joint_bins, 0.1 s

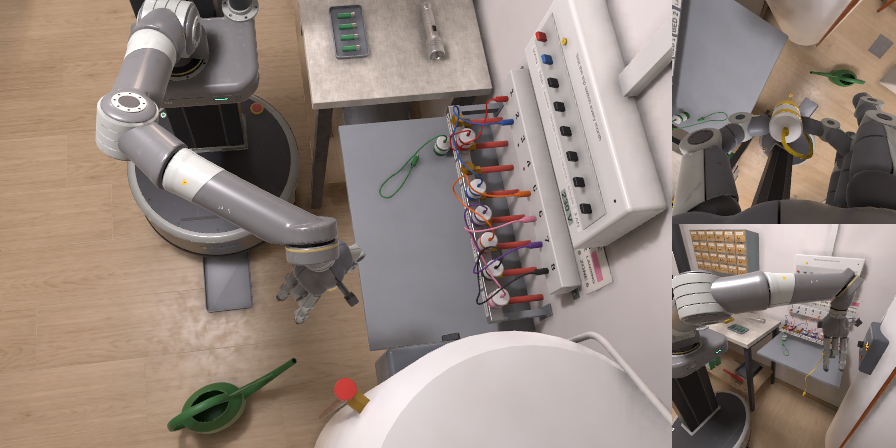R joints 16 60 82 72 157 -101 -32, 653 295 293, 2 17 -99, 46 -88 -14, 32, tips 0 -27 157, 30 98 176, 0 29 160, -30 102 174. Torso joints 736. Base. Camera 955 191 1597, -30 9 -95, 11 99 6

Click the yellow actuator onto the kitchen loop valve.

123 128 136 120 131 114 137 30 128 128 128 128 128 128 128 128 128 128 128 128 129 128 128 128
